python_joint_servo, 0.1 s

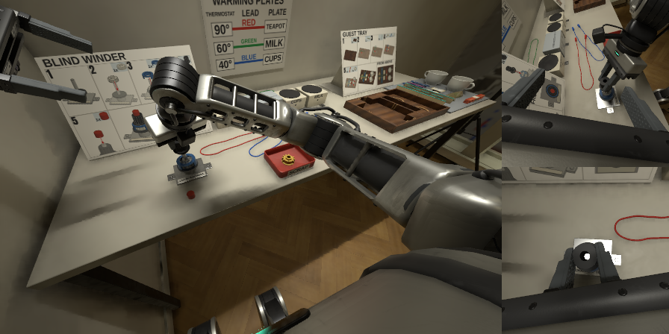R joints 71 14 -64 100 -135 94 52, 514 16 966, 54 18 -82, 32 -95 0, 29. L joints 132 -14 138 73 94 107 -145, 538 131 1143, 10 -87 -48, -90 13 -42, 110. Torso joints 359. Camera 115 -30 1234, 65 -26 -71, -37 -93 0
right.servo_j([1.244, 0.249, -1.110, 1.752, -2.359, 1.641, 0.916])
right.gripper.move(0.029)
left.servo_j([2.299, -0.250, 2.402, 1.279, 1.641, 1.869, -2.533])
left.gripper.move(0.110)
torso.move(0.359)

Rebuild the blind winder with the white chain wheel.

right.servo_j([1.201, 0.262, -1.142, 1.754, -2.396, 1.596, 0.922])
right.gripper.move(0.019)
